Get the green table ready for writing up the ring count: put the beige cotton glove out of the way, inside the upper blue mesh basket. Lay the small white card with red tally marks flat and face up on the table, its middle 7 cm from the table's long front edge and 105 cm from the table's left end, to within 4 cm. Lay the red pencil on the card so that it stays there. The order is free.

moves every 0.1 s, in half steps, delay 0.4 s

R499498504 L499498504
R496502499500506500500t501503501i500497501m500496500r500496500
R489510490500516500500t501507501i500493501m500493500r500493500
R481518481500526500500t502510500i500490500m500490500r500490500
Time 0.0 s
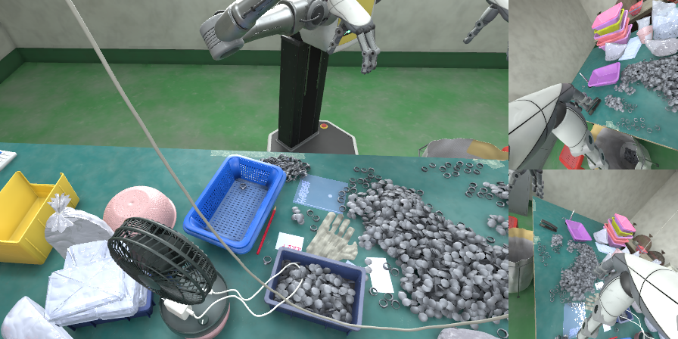C547 R557604443500600500564500423104t509490633i525612635m507613635r489613631e472603476 L658610461500600500436500577104t509510633i525388635m506387635r489387631e695572549

R475524474500532500500t502511500i500490499m500489500r500490500
R472528472498536500500t502509499i500491499m500489500r500489500
R472528472498538502500t501509500i500491500m500489500r500489500
R470528471500540502500t502509500i500490500m500489500r500489500
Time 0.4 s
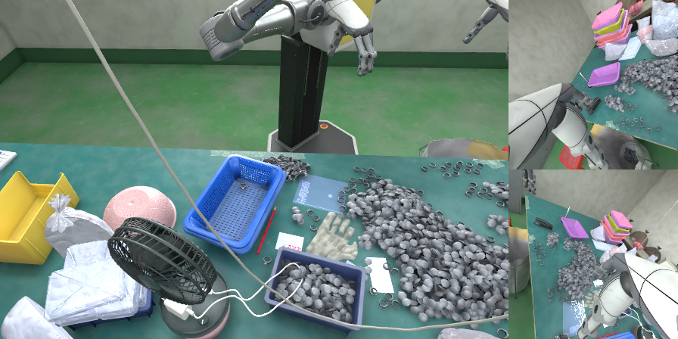C547 R556606441500600500558500419095t509495634i525606636m507607635r489608631e472604476 L657610461500600500436500577104t509510633i525388635m506387635r489387631e695572549

R472528470500540502500t502510500i500490500m500490500r500490500
R472530470498540502500t501504500i500495500m500495500r500495500
R472528472498538502500t501504500i500496500m500496500r500497500
R470528471500538500500t500501500i500499500m500499500
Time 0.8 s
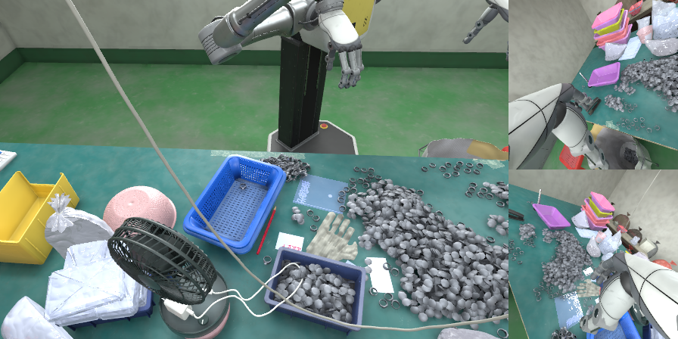C547 R550612434500600500535500406070t512508634i525594635m506593635r489594631e471607477 L657610461500600500436500577104t509510633i525388635m506387635r489387631e695572549

R470528471500538500500t500508500i500495500m500497500e495486507
R470528469498540502500t500501500i500499500m500499500r500499500e494466511
R472528472498538502500t500503500i500498500m500499500e497462510
R472528472498538502500t500498500i500501500m500501500e502474502
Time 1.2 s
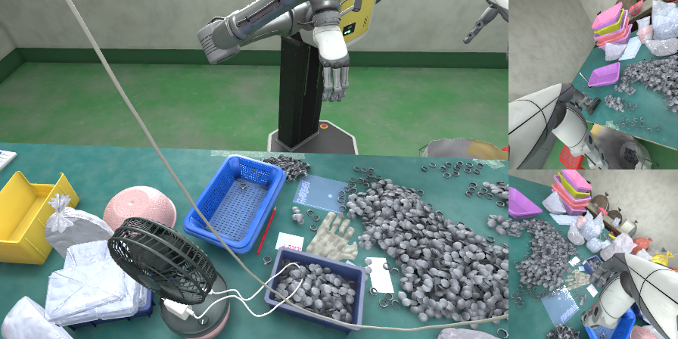C547 R544618427500600500508500400055t513515634i525586635m506585635r489586631e470608479 L658610461500600500436500577104t509510633i525388635m506387635r489387631e695572549

R472528470500538502500
R472528470500538500500
R470526469498540500500
R470528471498540500500
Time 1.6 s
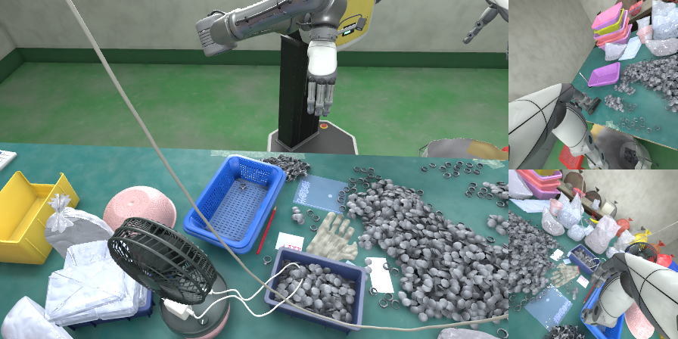C547 R538625421500600500480500402049t513518634i525584635m506584635r489585631e468604481 L657610461500600500436500577104t509510633i525388635m506387635r489387631e695572549

R472526472498538502500
R472528472500538502500
R472528472500538500500
R471524476498534500500e527446492
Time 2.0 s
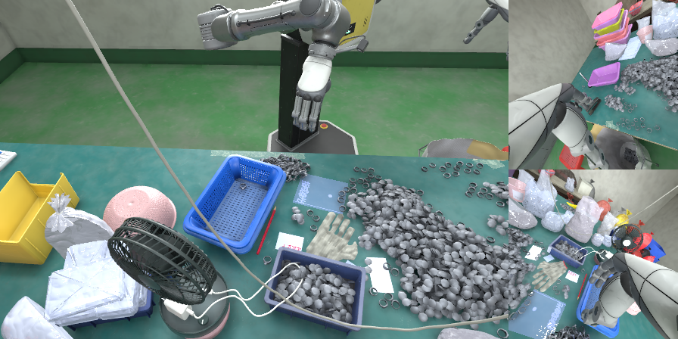C547 R532632414500600500453501412051t513517634i525584635m506585635r489585631e470599480 L657610461500600500436500577104t509510633i525388635m506387635r489387631e695572549

R475516480498528500500e517498482
R480512485498522500500e507538477
R482516485500522500500e508558471
R477522480500528502500e513562468
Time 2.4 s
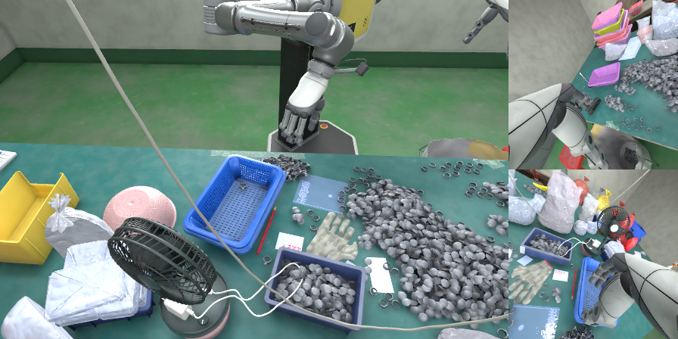C547 R526638407500600501431501428051t513517634i525584635m506585635r489585631e474588479 L658610461500600500436500577104t509510633i525388635m506387635r489387631e695572549

R475528476500534502500e521552465
R474530474500538502500e525538467
R474528472500538500500e529528468
R472528470498538500500e529528470
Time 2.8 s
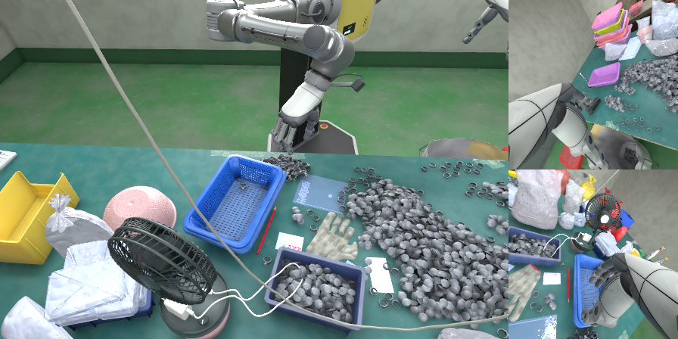C547 R522642402501600500419501442051t513517634i525584635m506585635r489585631e476591475 L657610461500600500436500577104t509510633i525388635m506387635r489387631e695572549

R470528471498538502500e528528472
R470528471500538502500e533526470
R472528470500538502500e537518471
R472528470498538502500e539520469
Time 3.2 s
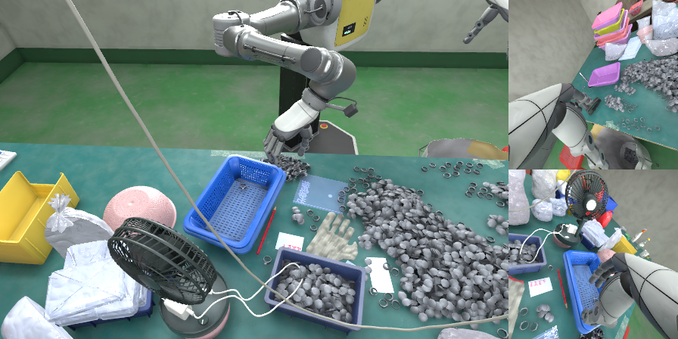C547 R516648396501600501406501466051t513517634i525584635m506585635r489585631e480598469 L658611461500600500436500577104t509510633i525388635m506387635r489387631e695572549

R470528471498538502500e541524468
R472528472498538500500e545524466
R472528470498538500500
R472526470498538502500
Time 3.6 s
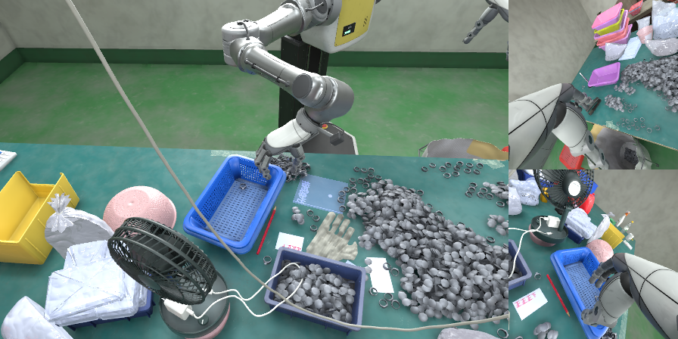C547 R510655389500600501400500493051t513517634i525584635m506585635r489585631e486602464 L657610461500600500436500577104t509510633i525388635m506387635r489387631e695572549

R472528474500536502500
R477522478498530502500e559514470 Le497500495
R484514486498522502500
R491504495498512502500
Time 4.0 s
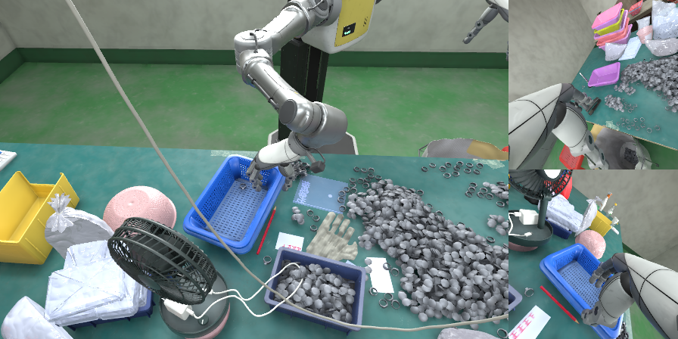C547 R504661382501600501402501521051t513517634i525584635m506585635r489585631e495606458 L657610461500600500436500577104t509510633i525388635m506387635r489387631e695572549

hold
hold
hold
hold
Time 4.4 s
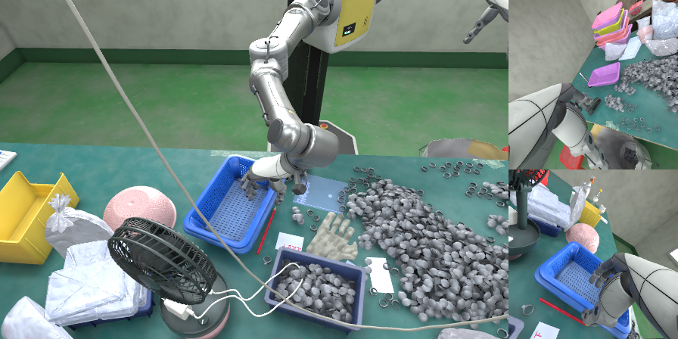C547 R500666377500600501408500540051t513517634i525584635m506585635r489585631e505609452 L658610461500600500436500577104t509510633i525388635m506387635r489387631e695572549

hold
R501496506
R501494508
hold
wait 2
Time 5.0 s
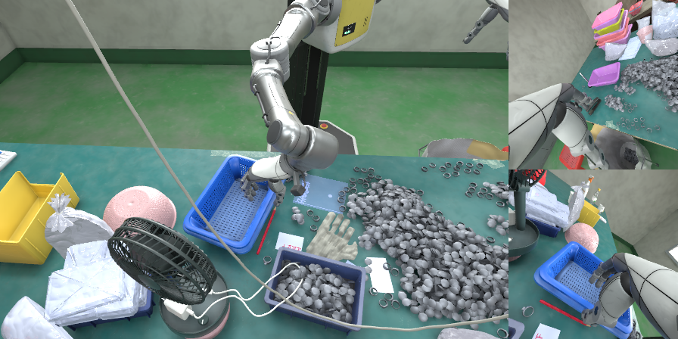C547 R499666377500600500409500541051t513517634i525584635m506585635r489585631e506610452 L657610461500600500436500577104t509510633i525388635m506387635r489387631e695572549

R498518502
R494540499
R494554499500502500500
R496554499
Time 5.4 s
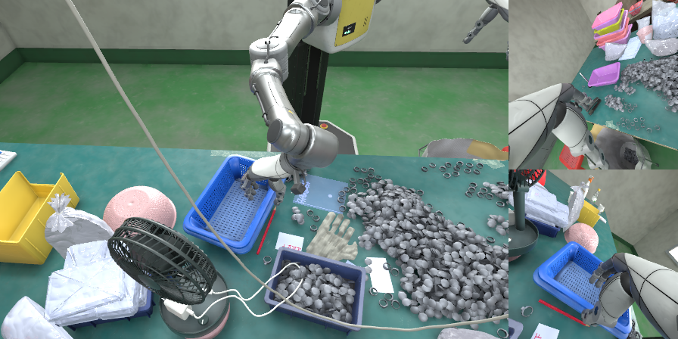C547 R499665377500600500409500541051t513517634i525584635m506585635r489585631e505610452 L657610461500600500436500577104t509510633i525388635m506387635r489387631e695572549

R498550502
R501546504
R501538504
R499532504
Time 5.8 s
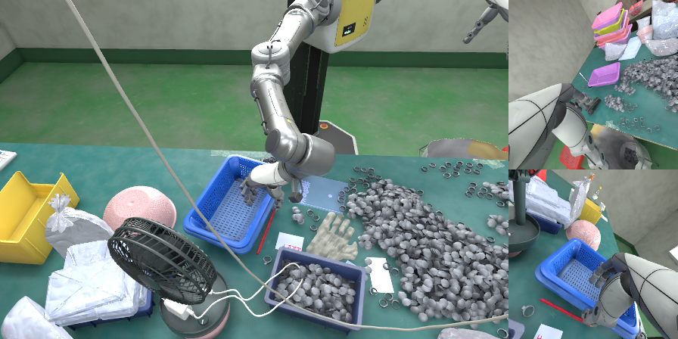C547 R498673377500600501409500541051t513517634i525584635m506585635r489585631e507613451 L657610461500600500436500577104t509510633i525388635m506387635r489387631e695572549

R499518504
hold
hold
Rt500502500i500499500m500498500r500498500
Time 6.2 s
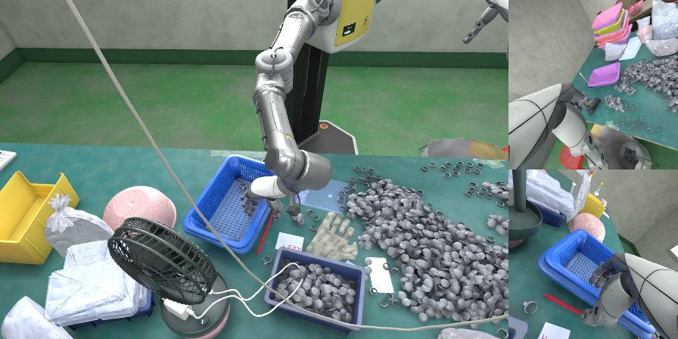C547 R498683376500600501409500542051t513517634i525584635m506585635r489585631e509618451 L657610461500600500436500577104t509510633i525388635m506387635r489387631e695572549

Rt501505500i500495500m500495500r500495500
Rt501508500i500492500m500491500r500491500
Rt502510500i500489500m500490500r500490500
Rt502510500i500489500m500489500r500489500
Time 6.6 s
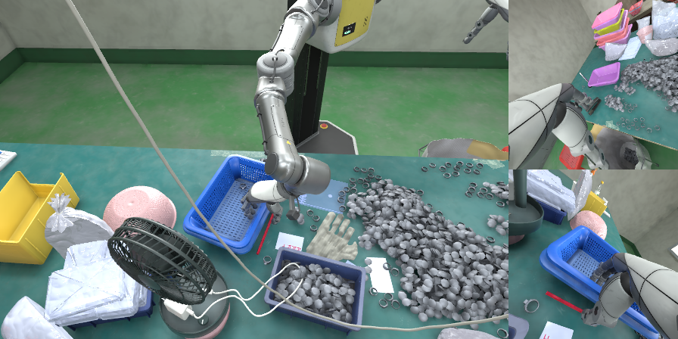C547 R498686376500600501409500541051t513517634i525584635m506585635r489585631e510619451 L657610461500600500436500577104t509510633i525388635m506387635r489387631e695572549

Rt501509500i500493500m500495500r500495500
Rt501507501i500495500m500494500r500495500
Rt500502500i500499500m500496500r500496500
Ri500499500m500499500
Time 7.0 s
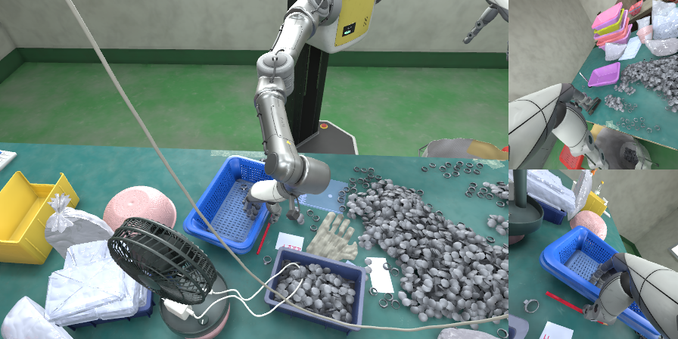C547 R498686376500600501409500541033t515526634i525575635m506575636r489575631e510619451 L657610461500600500436500577104t509510633i525388635m506387635r489387631e695572549

Rt500503499i500497499m500499499r500495500
Rt501509497i499494498m500498498
Rt501515495i499491497m500496498r500497499
Rt501515496r500496499
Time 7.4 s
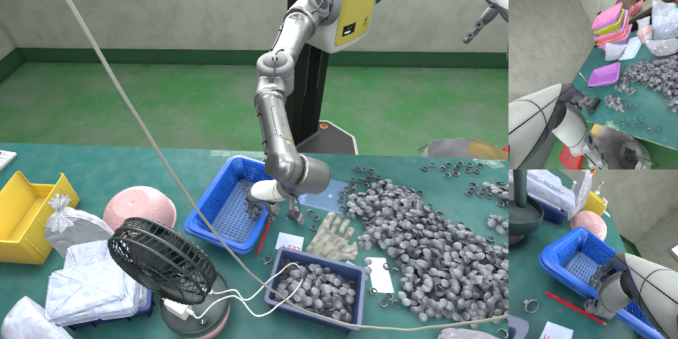C547 R498686376500600500409500541020t516533634i525569636m506569636r489568632e510619451 L657610461500600500436500577104t509510633i525388635m506387635r489387631e695572549

Rt501514496i499492498m500496499r500496498
Rt500513496
R499498506498498500500t500513496
R494498511498490500500t500513496r500497499
R486496516498480498500t500513496
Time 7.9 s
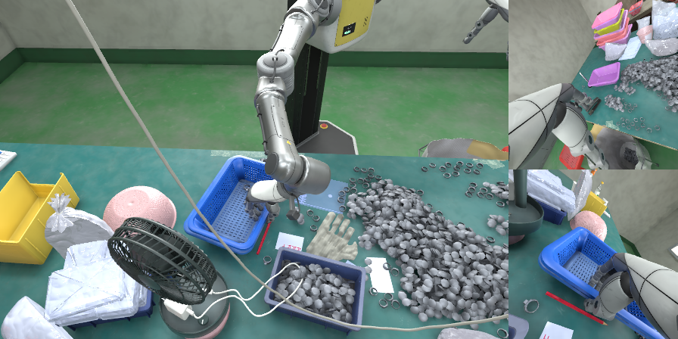C547 R498686376500600501409499541016t516535633i525567635m507568635r489566632e510619451 L657610461500600500436500577104t509510633i525388635m506387635r489387631e695572549

R474496523500472498500t500513496
R469498530500464498500t500513496
R468498536500460498500t500513496r500499500
R468496542500460498500t500513496
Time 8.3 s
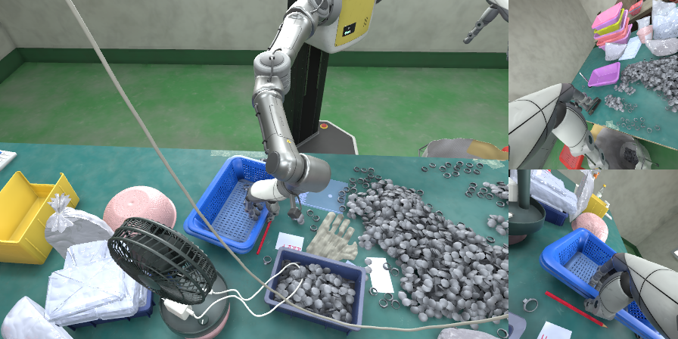C547 R497686377499600500407499537016t516535633i524567635m507567635r489565631e507619452 L658611461500600500436500577104t509510633i525388635m506387635r489387631e695572549

R466496552500460498500t500513496
R465496562501460496500t500513496r500498499
R464496569501460496500t500513496
R461496575501460496500t500513496
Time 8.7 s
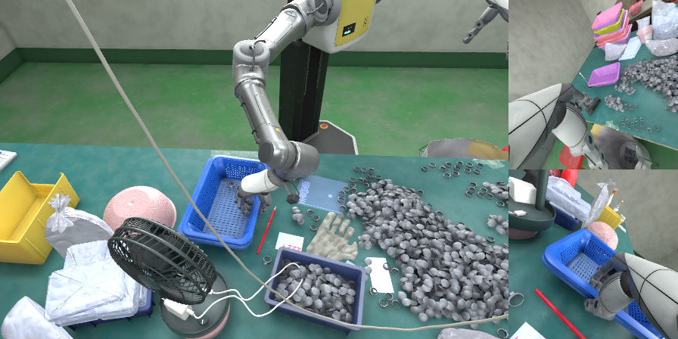C547 R491686383499600500401499512016t516535633i524567635m507567635r489565631e492615459 L657610461500600500436500577104t509510633i525388635m506387635r489387631e695572549

R458496581500464498500t500513496
R455496584500466498500t499513496
R453496584503470496500t499513496r500498499
R451496586503472496500t499513496
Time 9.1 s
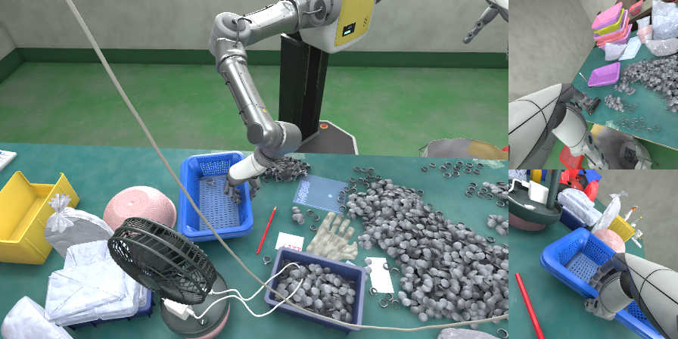C547 R484686395499600500401499483016t516535633i524567635m507567635r489565631e478601471 L657610461500600500436500577104t509510633i525388635m506387635r489387631e695572549

R449496586502472498500t499513496
R449496586502472498500t499513496
R448496581502476498500t499513496
R444498581502478498500t499513496
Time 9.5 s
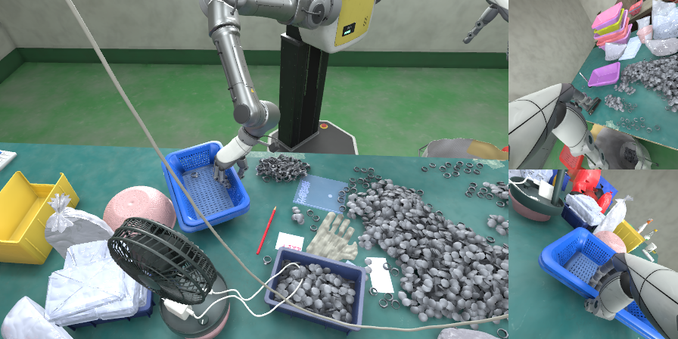C547 R475686412499600499408499460016t516535633i524567635m507567635r489566631e475579482 L658610461500600500436500577104t509510633i525388635m506387635r489387631e695572549

R440498578502482498500t499513496
R438498576502484498500t499513496
R438498576500484500500t499513496
R438500576500484500500t499513496
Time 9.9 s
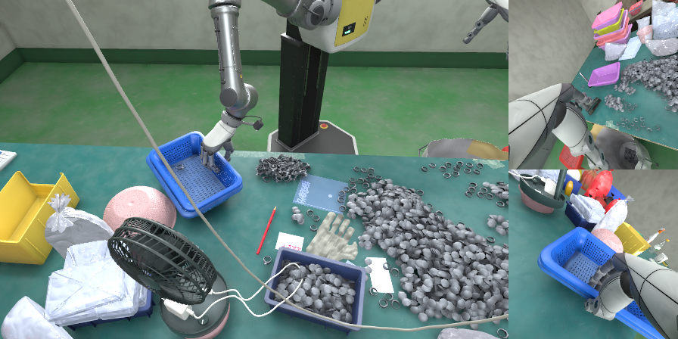C547 R464686429499600499418499443016t516535633i524567635m507567635r489566631e480563488 L658610461500600500436500577104t509510633i525388635m506387635r489387631e695572549

R438498576502484500500t499513496
R439498574502484500500t499513496
R448498563502488500500t498513496e464502553
R460498551500492500500t498513496e466506550
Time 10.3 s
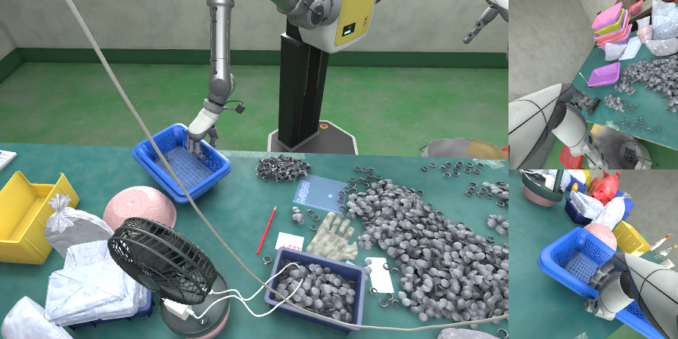C547 R452686444500600499426499432016t516535633i524567635m507567635r489566631e481557493 L657611461500600500436500577104t509510633i525388635m506387635r489387631e695572549

R477500531500496500500t498513496e482506528
R490500515502498500500t498513496e495504503
Rt498513496
Rt498513496
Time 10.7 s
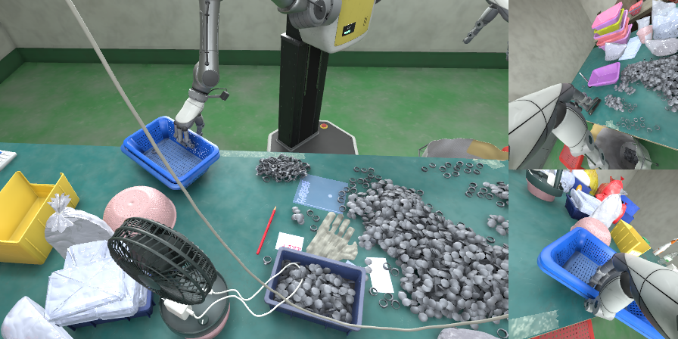C547 R440685457500600500434500425016t516535633i524567635m507567635r489566631e475556504 L657610461500600500436500577104t509510633i525388635m506387635r489387631e695572549

R500498502t498513496
Rt498513496r500498500
Rt499507498i500496499m500498499r500499500
Rt500499500i500499500m500499500r500499500
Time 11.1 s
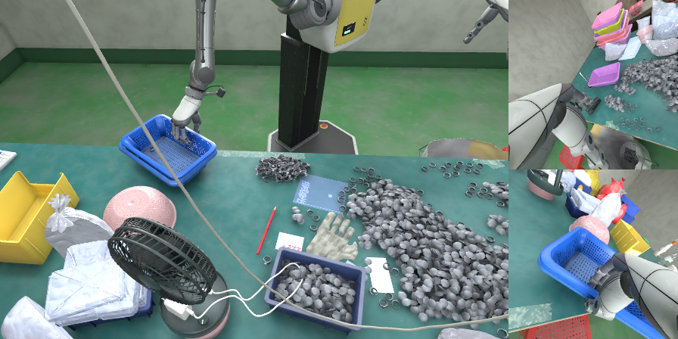C547 R438686460500600500436500424016t516535633i524567635m507567635r489566631e472556508 L658611461500600500436500577104t509510633i525388635m506387635r489387631e695572549

Ri500501500m500501500r500501500
hold
Rt500501500i500502500m500502500r500502500
Rt500500499m500502500
Rt499496500i500506500m500505500r500505500
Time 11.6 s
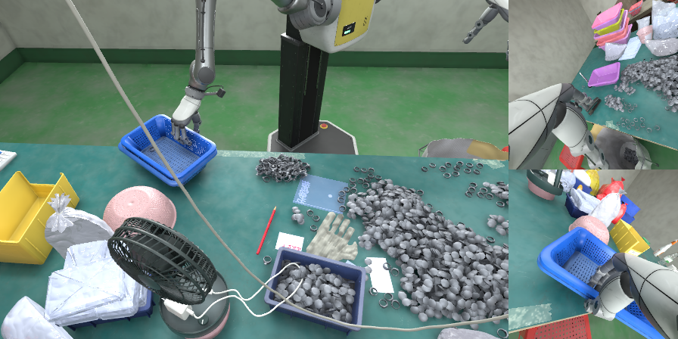C547 R438685460500600500435500424017t516534634i525567635m507567635r489567631e472556508 L657610461500600500436500577104t509510633i525388635m506387635r489387631e695572549

Rt498490500i500509500m500509500r500510500
Rt498485500i500512500m500511500r500512500
Rt498489500i500510500m500510500r500511500
Rr500507500
Rt500499500
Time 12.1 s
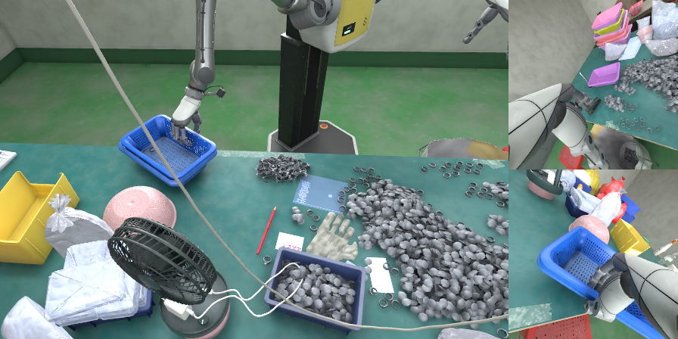C547 R438686460500600500435500424023t515531633i525570635m507571635r489569631e472556508 L657610461500600500436500577104t509510633i525388635m506387635r489387631e695572549

hold
hold
R509488495
R525472481e517482494
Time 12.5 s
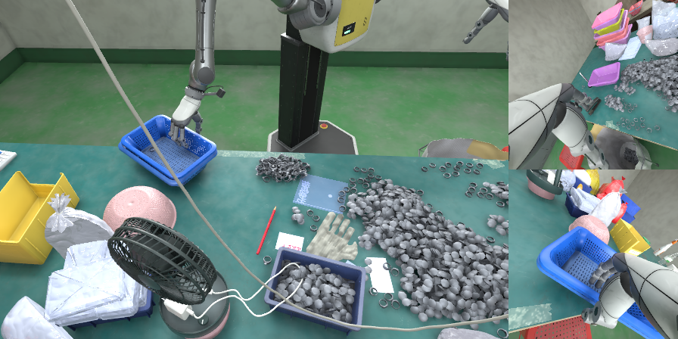C547 R438686460500600500435500424049t513518634i525583635m507583635r489583631e472556508 L657610461500600500436500577104t509510633i525388635m506387635r489387631e695572549

R541454470
R550442461
R548442463
R541452466
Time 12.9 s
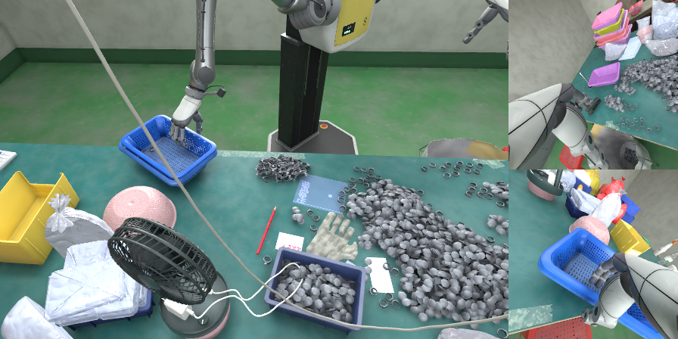C547 R439684459500600500435500424049t513518634i525583635m507584635r489584631e473555507 L657610461500600500436500577104t509510633i525388635m506387635r489387631e695572549

R529468478
R513484492
hold
hold
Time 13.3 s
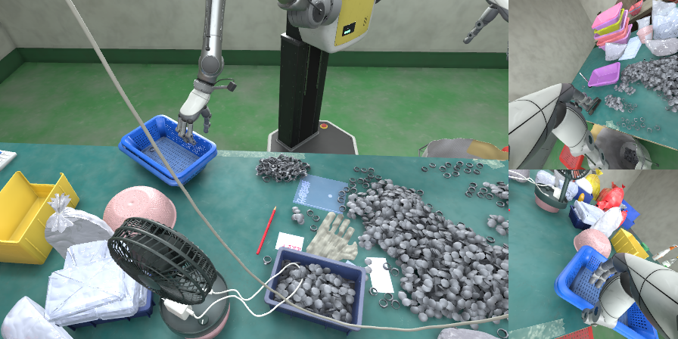C547 R449673451499600500435500424049t513518634i525583635m507584635r489584631e482547504 L658611461500600500436500577104t509510633i525388635m506387635r489387631e695572549

hold
Rt500499501i500502501m500499500
Rt499494502i498509502m499490496r500494498
Rt497484502i495518502m499470477r499476487
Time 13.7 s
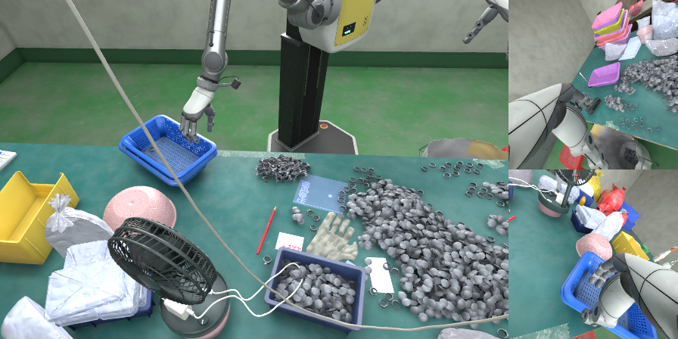C547 R451671448500600500435500424049t513518634i525583635m507584635r489584631e488544502 L657610461500600500436500577104t509510633i525388635m506387635r489387631e695572549

R500498502t496477500i494523499m499468461r500463465
Rt497479498i494518497m500478456r500469451
Ri496510497m500491473r502484459
Rm501498486
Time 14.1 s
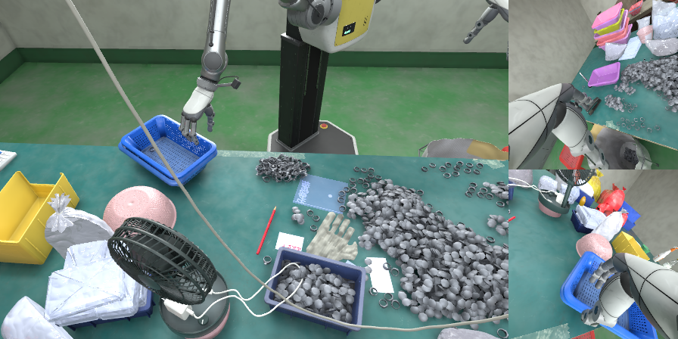C547 R452671448500600500435500424053t512514635i524590637m506577632r489580630e488544502 L658610461500600500436500577104t509510633i525388635m506387635r489387631e695572549

Rm501499494r501499493
Rm501500496r500501495
Rr500501496
Rm500500499e486504510
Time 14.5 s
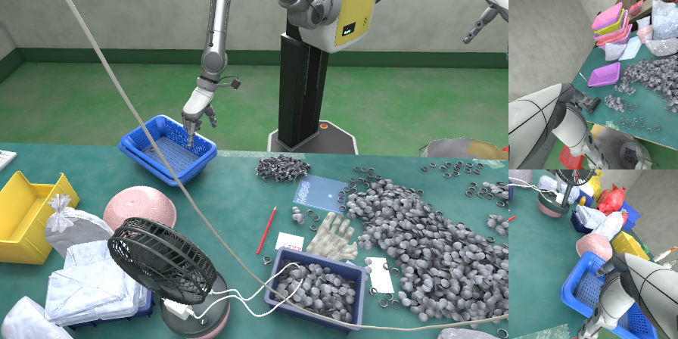C547 R452671448500600500435500424072t509491633i517611635m506547586r489543578e488544502 L657610461500600500436500577104t509510633i525388635m506387635r489387631e695572549

Re479508519
R499498504e476508523
Re477508521
Re474510523 L502498502
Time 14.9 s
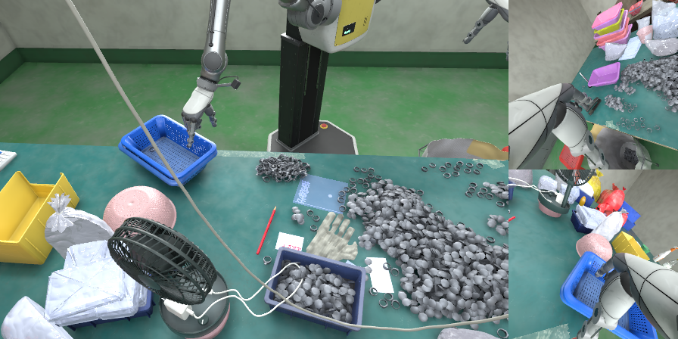C547 R452671448500600500435500424072t509490633i517610635m507547581r489544572e488544502 L657610461500600500436500577104t509510633i525388635m506387635r489387631e695572549

Re472512526
Re469514530
Re469516532
R503498496500502500500t501506501i500498501e475518519
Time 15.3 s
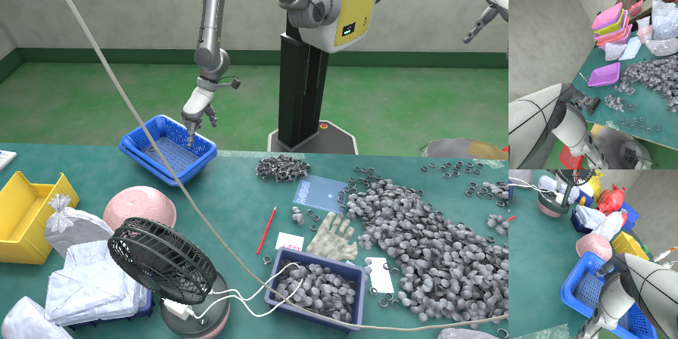C547 R451671448500600500435500424072t509490633i517610635m507547580r489544571e483545507 L657610461500600500436500577104t509510633i525388635m506387635r489387631e695572549

R512500471500510500500t501509501i499494500e488518486
R525502443498518500500t502511501i500491500e496522459
R535504416500526500500t502511500i500490500e494536443
R541504401500532500500t502511498i500491500e489550434
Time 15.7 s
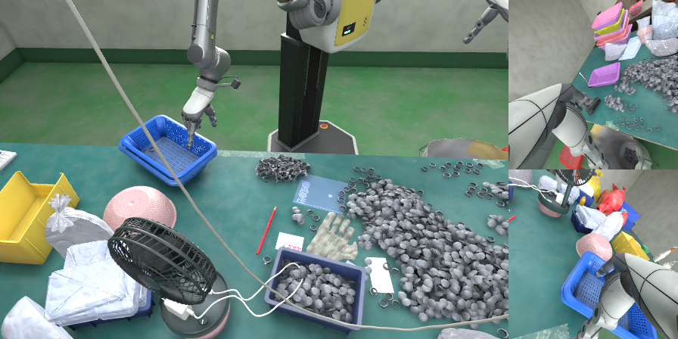C547 R451671448500600500435500424072t509490633i517610635m507547580r489544571e477548514 L658611461500600500436500577104t509510633i525388635m506387635r489387631e695572549

R542504395500534500500t502511494i499490496e488562428
R542502395498534502500t503510491i500489492e491570426
R544502395498534502500t502510491i500490490
R545504397498534502500t502509494i500491492
